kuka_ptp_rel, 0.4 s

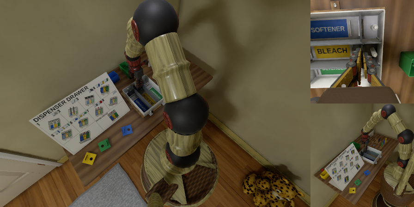R joints 17 15 31 97 0 37 -106, 540 -152 72, -1 0 -100, 100 1 -1, 3. Torso joints 203. Base. Camera 27 146 857, 36 -32 -87, -66 -75 0

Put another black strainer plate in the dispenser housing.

PTP_REL {A1 0.06, A2 0.11, A3 0.06, A4 -0.05, A5 0.02, A6 -0.10, A7 -0.07}
GRIP(17.8)
